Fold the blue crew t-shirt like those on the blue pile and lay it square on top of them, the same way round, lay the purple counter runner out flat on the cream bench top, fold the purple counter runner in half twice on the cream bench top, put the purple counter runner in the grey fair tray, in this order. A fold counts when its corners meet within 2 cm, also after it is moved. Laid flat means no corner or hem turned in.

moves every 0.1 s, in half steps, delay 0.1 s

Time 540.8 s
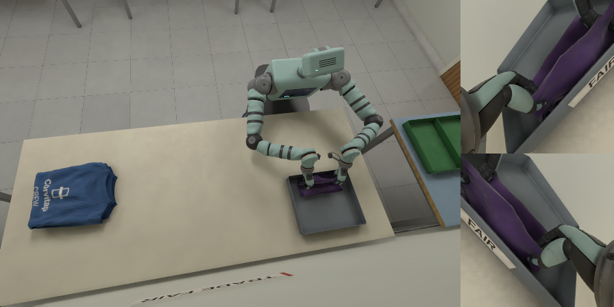C566 R623794338499600504526504403004t514531604i518548605m503547605e552771389 L665794344499600504496496600002t515466603i518451605m503452604e718759417

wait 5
Rt501519492i499488495 Lt500483493i499512496
Rt500511496i499493498m501498499 Lt499491497i499507498m501502500
Rt499500499i499501499m501503500 L500502498t498503500i499499500m500497501
R500502498498500500500t499495500i500504500m500505500 L500502498500498498500t498507501i499496500m500495501
Rt499494500i500505500m500506500 L498502498t498509501i500495500m500494501
R500498498500502500500t499493501i500505501m500506501 L498500496498500500500t498510501i500495500m500495500
R500498498t499492501i500507500m500507501 Lt498510500i500495500m500496500
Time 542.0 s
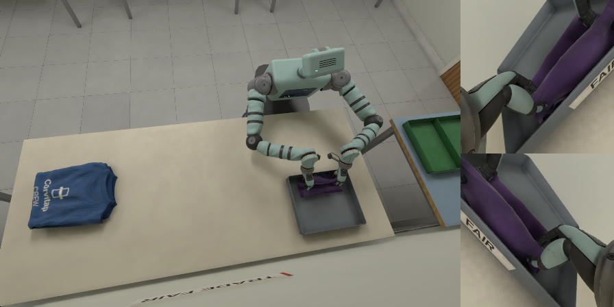C566 R623794337499600503526503403012t513527604i518552605m504552604e552771389 L665794343500600504495496600010t514471604i517448605m503448605e717759417

R502498498498500500500i500506500m500507501 L500498498500498500500t499509500i500496500m500496500
R500498498t499493500i500507500m500507501 L500498498500498500500t499509500i500496500m500496500
R500498498498502498500t500498500m500506501 L500498498t499508500i500496500
R500498498t501499500m500507500 L498498498498500500500t500508500i500495500m500495500
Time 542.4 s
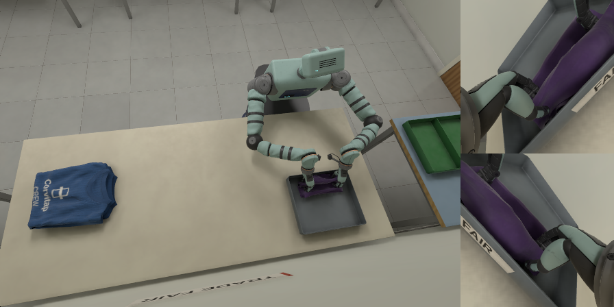C566 R623794336499600502525502403029t512518605i518560605m504559605e553771389 L665794342500600503494497600026t512482604i518443605m503443605e717759416

R500498498i500501500 L498498498498498500500m500495500
R500498496t501498500i500502500m500507500 L500498498498498500500t500506500i500496500m500495500
R500498496t500498500 L500498498t500504500m500496500
R500498498498502500500t500496500i500503500m500506500 L500498498t500504500i500497500m500495500
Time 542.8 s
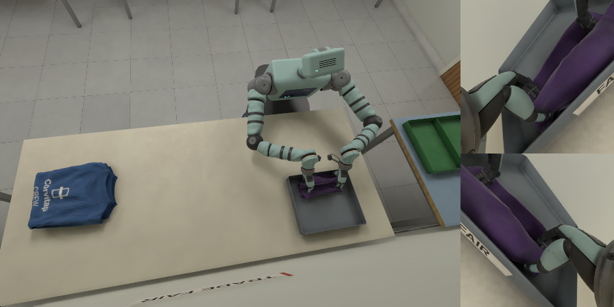C566 R623794335499600501524502403033t513517605i518562605m504564605e553771389 L665794341500600502493498600036t512487604i518438605m503438605e716759416

R500498498i500503500 L500498496m500495501
R500498498t500495499i500504500m499505500 L500498496t501504501i500496501m500494501
R500498498t500497500 L500498498500498500500m500495501
R500498496t500497500i500504500m500504501 L500498498t501503500i500496500m500493500
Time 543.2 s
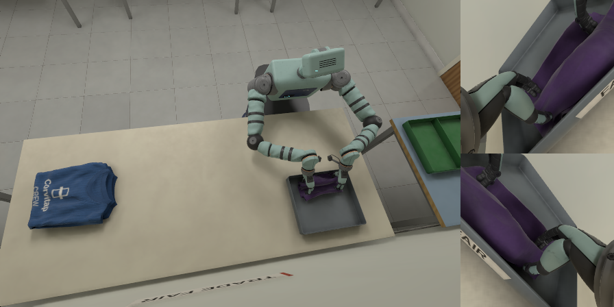C566 R623794334499600501523501403042t512513605i518565605m503570605e554771389 L665794340500600502493498600044t512491604i518435605m503434605e716759416

R500498496500502500500 L500498498
R500498498t500497500i500504500m500504501 L500498496t500504500i500495500m500493500
R500498498 L500498496t500503500i500496500
R500498496t500496500i500504500m500505500 L500500496500498500500t500504500i500495500m501493500
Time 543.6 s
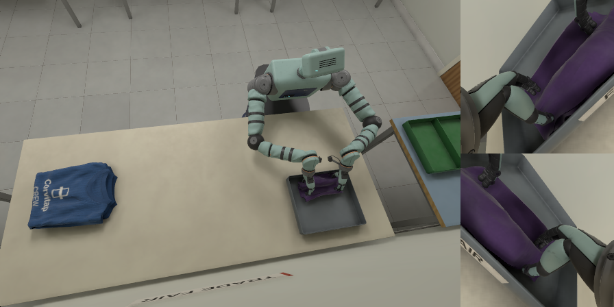C566 R624794333499600501522501403049t512509605i518570605m503572605e554771389 L665794339500600502493498600054t513495604i518429605m503428605e715759415

R500498496 Lt500501500m501494500
R500498498500502500500t501496500i500504500m500506500 L500498498t500502500i500497500m500493500
R500498498 L500498498i500499500m500494500
R500498498t500496500i500503500m500505500 L498500496t500504500i500498500m500493500
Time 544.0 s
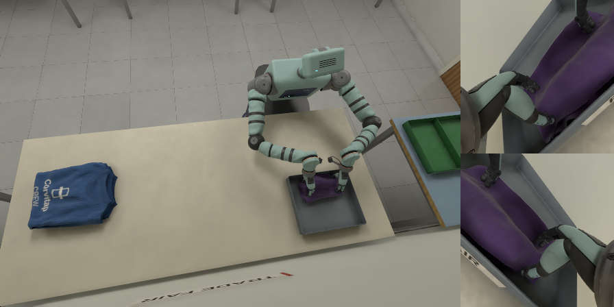C566 R624794332499600501522501402058t513505605i518574605m503577605e555770388 L665794338500600502492498600061t513497604i518425605m504423605e715759415

R500498498t500497500 L498498496500498500500
R500498498t500496500i500504500m500505499 L500498498t500505500i500496500m500493500
R500498496 L502500498i500497500
R500498496500502500500t500497500 L502498496m500494500
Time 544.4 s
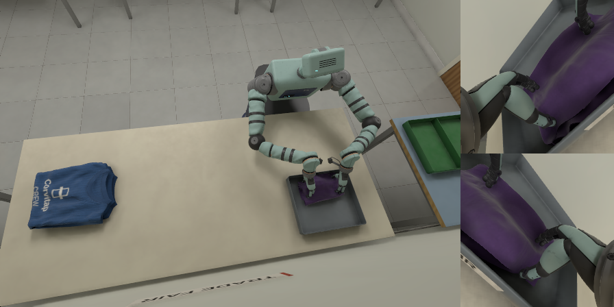C566 R624794331499600501522501402066t513501605i518578605m503581605e556770388 L665794337500600502491498600069t513502605i518422605m504419605e714759415

R500498498m501502500 L500498496i500499500m499495500
Lt500498500i500502500m499500500
R500496500m500500501 L500498500t500490501i500506500m500504500
Rm500499501 Lt500484501i500510501m500506500
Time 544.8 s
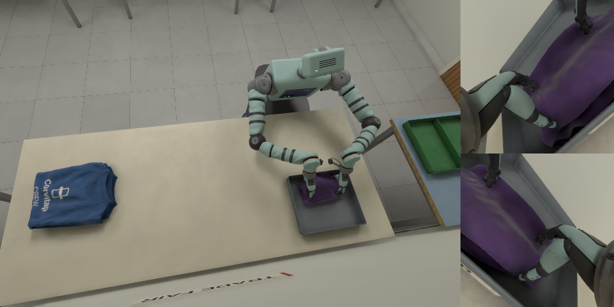C566 R624794330499600501521501402070t513499605i518579605m504583605e556770388 L665794336500600502491498600069t513502605i518422605m504419605e713759414

Rm500498501 Lt500485500i500509500m500506500
R498498502m500498500 Lt500493500i500505500
Rm500498500 Lt500498499m500504500
Rm500498500 Lt500499499i500502499m500505500
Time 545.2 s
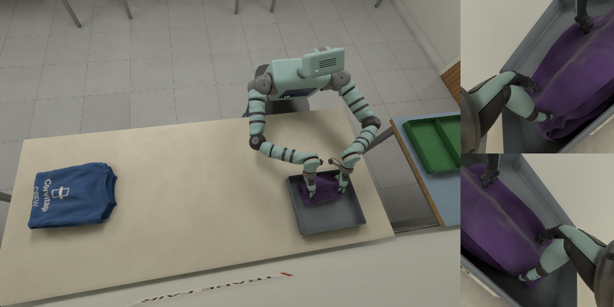C566 R624794330499600500521501402069t513499605i518579605m504582605e556770388 L665794336500600502491498600049t513490605i518431606m504425605e713759414

R500498500m500498500 Lt500500499i500501499m500504500
R500498498m500497500 Lt500499500i500502500m500504500
hold
Rt500501500 Lm500503500
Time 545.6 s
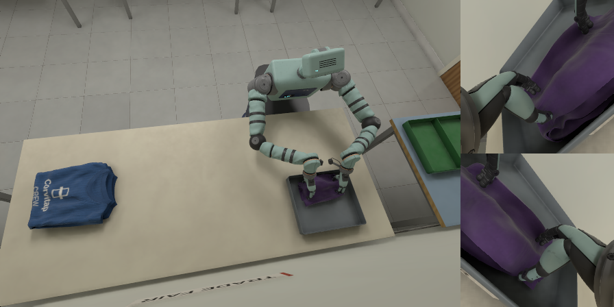C566 R624794329499600500521501402069t513498604i518579605m504580605e557770388 L666794336500600502491498600047t513490605i518432605m504429605e713759414

hold
hold
R500500502502500500500 L500500502
R500502502 L500502504t499500500i500499500
R498504502m499499500 L500504504i500498500
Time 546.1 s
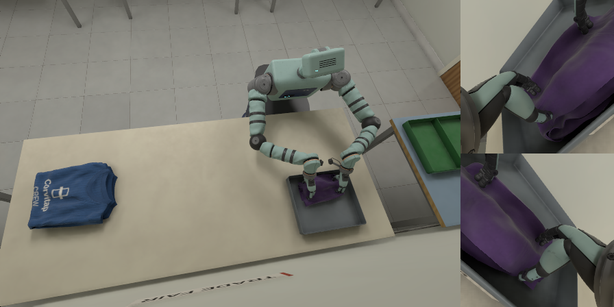C566 R624794329499600501521501402068t513499604i518579605m504580605e557770388 L666794336500600502491498600046t513490605i518433605m504430605e713759414

R498506502t500501500 L500504504502498500500t500501500
L500504502
Ri500501500m500499501 Lt500502500i500498500m499500500
Rt500499500i500502500m500500501 L500504500t500504500i500497500m499499500
R500504498m500499501 L500504498t500503500m499500501
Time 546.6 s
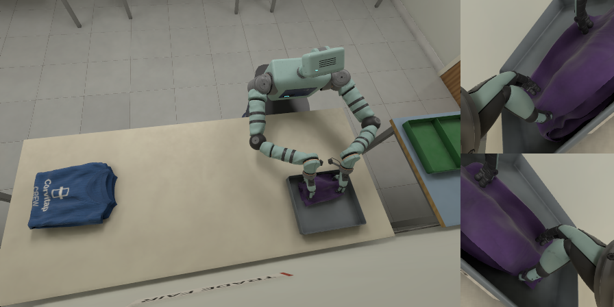C566 R624795330499600501521501402069t513499604i518580605m503580605e557770388 L665795336499600502490498599047t513490605i518431605m504429605e713759414

Rt500496500i500504500m499502501 L500504496t500506500i500494500m500497501
R500504496t500499500i500501500m499501501 L500504496t500504500i500495500m500498501
R500504496t500496500i500503500m500506501 L500504496t500507499i500490499m500493500
R500504496t500499500i499500500m500505501 L500504494t500504499i500493499m500494500
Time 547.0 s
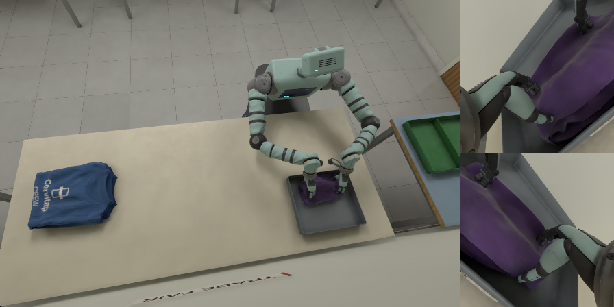C566 R624795329499600500521501402072t512496604i518583605m503579605e557770388 L665795336500600502490498599052t513494605i517429605m503430605e713759414

R500506496t500496500i500503500m500511501 L500504494t500508499i501490499m500489500
R500506494m500512501 L500504494i501491500m500489501
Rt500498500m500514500 Lm500490501
Rm500512499 Lm500492501
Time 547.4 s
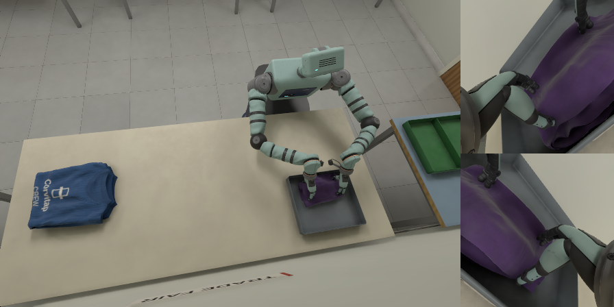C566 R625794328499600500521500402081t512492604i518586605m503584606e558769388 L666795335499600502490498599067t512502604i518421605m503424605e712759413

R498504498 L500502498i500496499
R498500498m501508498 L502498498t500496501i500498500m500498501
R500498500m501505498 Lt500490501i500503500m500502500
Lt501485501i500508501m500505500
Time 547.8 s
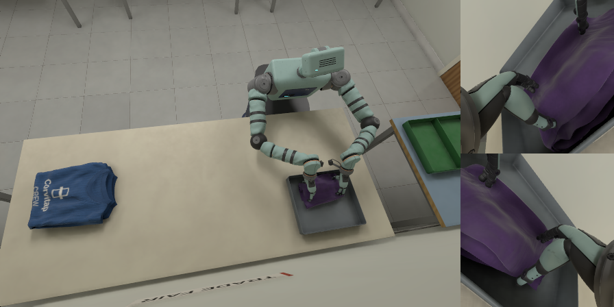C566 R624795328499600501521501402081t512492604i518586605m503592605e558769388 L666794335499600502490498599068t513502604i518420605m504422605e712759413

Rm500499500 Lt501485500i500508500
Rm500495501 Lt500491500m500504500
Rm500494501 Lt500496500m500504500
Rm500495501 Li500503500m500505500
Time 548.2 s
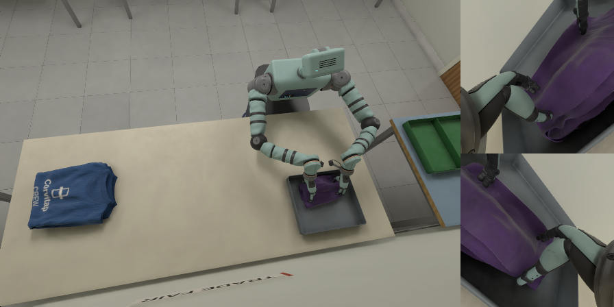C566 R625795328499600501521501402081t512491604i518586605m504591605e558769388 L666794334499600502490498599049t513488605i518428606m504427605e712759413

Rm499496500
Rm499496500 Lt500499500i500501500
hold
Lt499500500
hold
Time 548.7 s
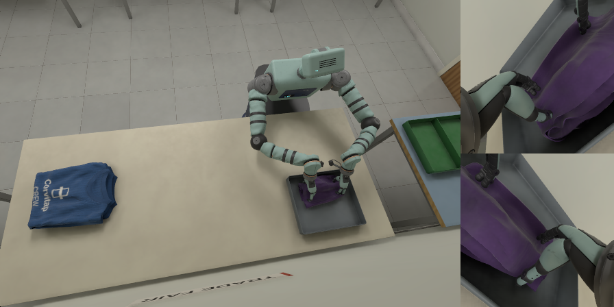C566 R625795328499600501521501402081t512492604i518586605m503587605e558769388 L666794334499600502490498599047t513489605i518429606m504430605e712759413

Rt500503501
R498498504t500509502i500497501m500496501
R498498506t500516503i500492502m500494501 Lt500501500
R498498508t501523503i499487503m500491501
R498500508t501520501i499488502m500492500
R498500506t501515500i500491501m500493500
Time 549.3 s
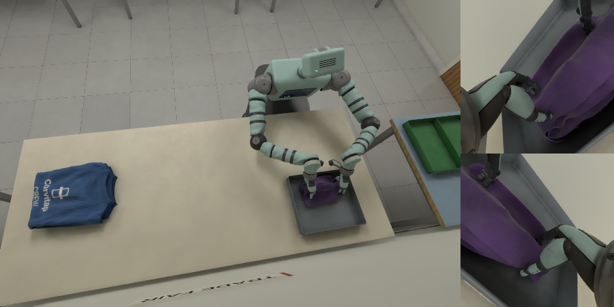C566 R624794329499600501521501402054t513512607i517577608m503581606e557769388 L666794334499600502490498599047t513489605i518429606m504430605e712759414

R498500506t500508499i500493501
R498500508t500505498i500493500m500496500
R498500508t500504498i500493500m500496500
R498500506t500511495i500482496m500483499
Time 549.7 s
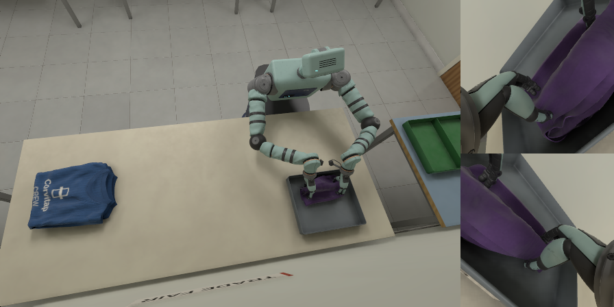C566 R624794330499600501521501402041t514521606i517572608m503576605e557770388 L666794334499600502490498599047t513489605i518429606m504430605e712759413

R498500506t500508496i500486496m500485498
R498502508t500496500i500496498m500495500
R498500508t499483502i500509500m500505501
R498498508t499480502i500511501m500508501
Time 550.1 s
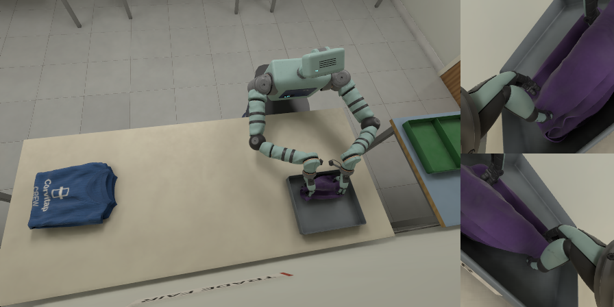C566 R624794331499600501521501402032t513520604i517564605m503566605e556770388 L666794334499600502490498599047t513490605i518429606m504430605e712759413

R498500506t499491500i501504500m500502500
R498500506t500495500i501503500m500503501
R498500506t500501500i501500500m500499501
R498500506
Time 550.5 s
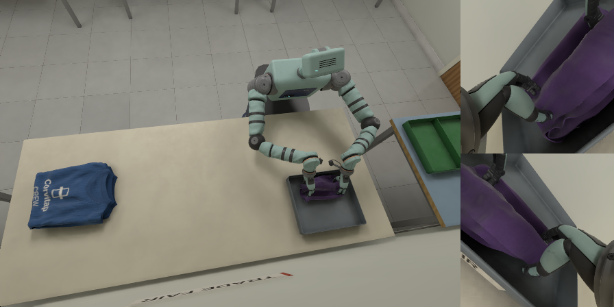C566 R624794332499600501521501402048t513510605i518570605m503570605e555770388 L666794334499600502490498599047t513490605i518429606m504431605e712759413

R498500506m500499500
R498500508t500509499i499495499m500497499
R498500508t501517497i499489499m500493499
R498500506t502522495i499485498m500491499
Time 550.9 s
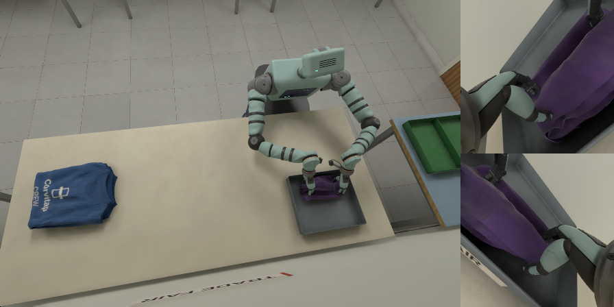C566 R624794333499600501521501402036t513518604i518566605m503568605e555771389 L666794334499600502490498599047t513490605i518429606m504431605e712759413

R498500506t501518496i500486498m500490499
R498498508t501512497i500488498m500491499
R498498508t500508498i500490498m500492499
R498498508t500503500i500493499
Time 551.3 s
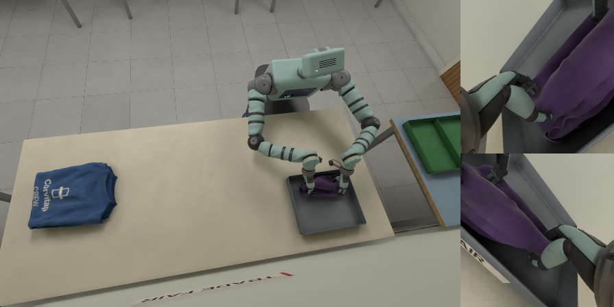C566 R623795334499600501521501402010t514534600i518556604m503558604e555771389 L666794334499600502490498599047t513490605i518429606m504431605e712759413

Ri500493499
R496498506t500500501i500495499m500498500
R496498506t500498501i499496499
Rt499497501i499498500m500499501
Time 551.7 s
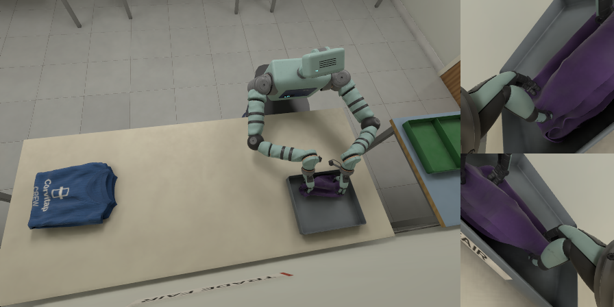C566 R623795335499600501521501402010t514532602i518555605m503556604e554771389 L666794334499600502490498599047t513490605i518430606m504431605e712759414

R498498504t499497501
Rt499497501i500499500
Rt500497501
Ri500499500
Rt500498501
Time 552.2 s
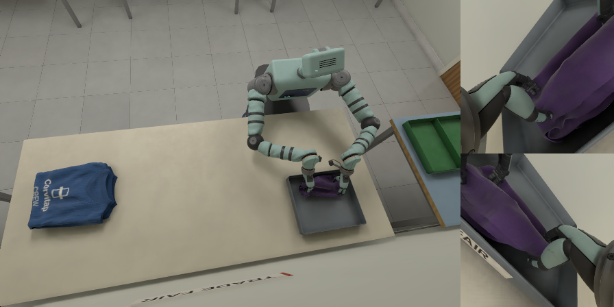C566 R623794335499600501521501402016t513527604i518555605m504556605e554771389 L666794334499600502490498599047t513490605i518430606m504431605e712759414

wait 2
Rt500499500i500499500 L498498502
R498498502t500498500i500501500m500500501 L498496502t500501500i500499500
R498496504t500494500i500504500m500504500 L500496502t500504500i500497500m499496500
Rt500496500i500502500m500501500 L500496502i500498500m499497500
R500496504t500491500i500507500m500507500 L500494504t500505500i500497500m500496500
R500494504t500497500i500503500m500503500 L500492504t500502499m500497500
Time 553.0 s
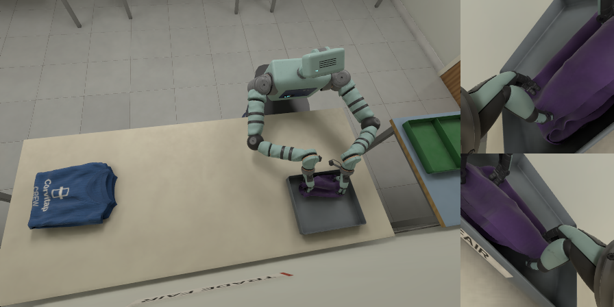C566 R623794335499600501521501402024t513522604i518558605m504558605e554771389 L666794334500600502490497599052t513493605i518428606m503429605e712759413

R498492504t500493500i500508500m500509500 L500492502
R498490502t500498500i500502500m500504500 L498490500m500500501
R500488502t500493500i500506500m500506500 L498488500i500501500m500501500
R500488502t500497500i500501500m500501500 L500488502t500499501i500502500
